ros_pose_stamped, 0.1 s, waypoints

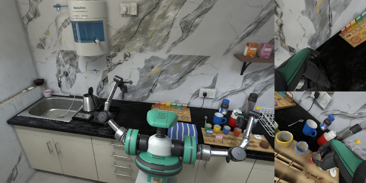R 459 -639 127, 2 0 -100, 100 -1 2, 21, tips 15 28 125, 23 65 126, 6 65 125, -10 40 66, -21 39 60. L 490 365 308, 0 0 -100, -100 0 0, 96, tips 15 12 123, 21 -106 124, 4 -106 125, -13 -107 122, -28 -104 102. Base. Camera -796 -23 1010, 88 18 -45, 20 -98 -1
right_pose: {position: {x: 0.4593, y: -0.6387, z: 0.1266}, orientation: {x: 0.711, y: 0.703, z: 0.008, w: 0.005}}
right_gripper: {position: 0.0213}
right_thumb: {thumb_x: 0.0151, thumb_y: 0.0284, thumb_z: 0.1248}
right_index: {index_x: 0.0233, index_y: 0.0649, index_z: 0.1257}
right_middle: {middle_x: 0.0064, middle_y: 0.0645, middle_z: 0.1252}
right_ring: {ring_x: -0.0100, ring_y: 0.0404, ring_z: 0.0661}
right_little: {little_x: -0.0210, little_y: 0.0386, little_z: 0.0597}
left_pose: {position: {x: 0.4904, y: 0.3651, z: 0.3078}, orientation: {x: 0.707, y: -0.707, z: 0.001, w: 0.000}}
left_gripper: {position: 0.0960}
left_thumb: {thumb_x: 0.0151, thumb_y: 0.0120, thumb_z: 0.1231}
left_index: {index_x: 0.0211, index_y: -0.1057, index_z: 0.1242}
left_middle: {middle_x: 0.0040, middle_y: -0.1062, middle_z: 0.1253}
left_ring: {ring_x: -0.0125, ring_y: -0.1069, ring_z: 0.1215}
left_little: {little_x: -0.0281, little_y: -0.1044, little_z: 0.1022}
base: {forward: 0.0000, left: 0.0000, turn_left: 0.000}

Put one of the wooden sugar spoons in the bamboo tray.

right_pose: {position: {x: 0.4086, y: -0.6969, z: 0.0848}, orientation: {x: 0.712, y: 0.702, z: 0.005, w: 0.008}}
right_gripper: {position: 0.0204}
right_thumb: {thumb_x: 0.0143, thumb_y: 0.0286, thumb_z: 0.1248}
right_middle: {middle_x: 0.0063, middle_y: 0.0646, middle_z: 0.1252}
right_ring: {ring_x: -0.0101, ring_y: 0.0404, ring_z: 0.0656}
right_little: {little_x: -0.0212, little_y: 0.0393, little_z: 0.0590}
left_pose: {position: {x: 0.4909, y: 0.3650, z: 0.3074}, orientation: {x: 0.707, y: -0.707, z: 0.000, w: 0.000}}
base: {forward: 0.0000, left: 0.0005, turn_left: 0.000}
